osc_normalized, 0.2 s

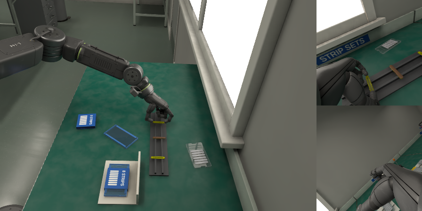R 486 -29 322, -15 98 -10, 98 16 8, 81, tips 13 -10 103, 18 89 104, 3 90 105, -11 90 102, -24 88 86. L 202 732 22, 28 -20 -94, -57 -82 0, 25, tips 13 -13 90, 13 -65 92, 5 -36 58, -8 -35 52, -18 -34 46. Base. Camera 740 303 630, -63 49 -61, 58 81 5

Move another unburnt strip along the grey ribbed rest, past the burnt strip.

[0.000, -0.002, 0.000, 0.000, 0.000, 0.000, -1.00, 0.000, 0.000, 0.000, 0.000, 0.000, 0.000, 0.000, 0.000, 0.000, 0.000, 0.000, 0.000, 0.000, 0.000, 0.000, 0.000, 0.006, -0.007, 0.000, 0.000, 0.000, 0.45, 0.000, 0.000, 0.000, 0.000, 0.000, 0.000, 0.000, 0.000, 0.000, 0.000, 0.000, 0.000, 0.000, 0.000, 0.000, 0.000, 0.000, 0.000]
